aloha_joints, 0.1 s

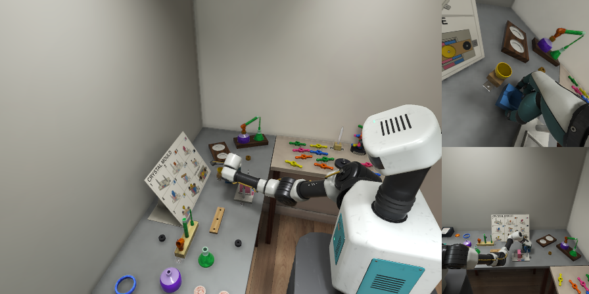R joints 34 29 52 -10 -71 68, 505 -594 21, 0 0 -100, 19 -98 0, 31, tips 15 14 124, 15 77 125, 6 44 69, -10 40 61, -21 40 55. Torso joints 361. Base. Camera 243 462 974, 24 -79 -56, -96 -27 -3
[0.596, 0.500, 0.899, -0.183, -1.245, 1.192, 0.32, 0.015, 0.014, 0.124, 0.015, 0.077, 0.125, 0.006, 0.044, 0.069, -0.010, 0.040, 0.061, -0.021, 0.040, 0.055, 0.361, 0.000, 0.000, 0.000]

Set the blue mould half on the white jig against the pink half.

[0.596, 0.500, 0.897, -0.182, -1.244, 1.192, 0.17, 0.016, 0.029, 0.122, 0.017, 0.062, 0.123, 0.006, 0.044, 0.066, -0.010, 0.040, 0.059, -0.021, 0.040, 0.054, 0.361, 0.000, 0.000, 0.000]
